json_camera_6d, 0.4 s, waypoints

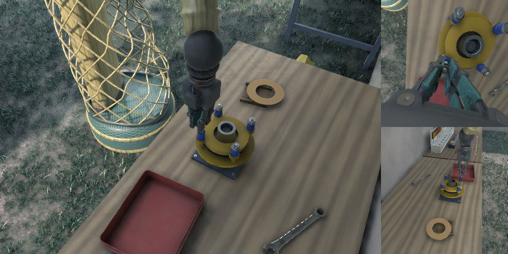R 27 -19 845, 0 63 77, 82 44 -36, 13. Camera 815, 0 -64 -77
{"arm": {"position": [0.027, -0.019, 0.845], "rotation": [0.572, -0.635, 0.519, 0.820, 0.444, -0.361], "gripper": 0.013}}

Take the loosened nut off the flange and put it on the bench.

{"arm": {"position": [-0.017, -0.023, 0.849], "rotation": [0.862, -0.394, 0.319, 0.507, 0.666, -0.546], "gripper": 0.000}}
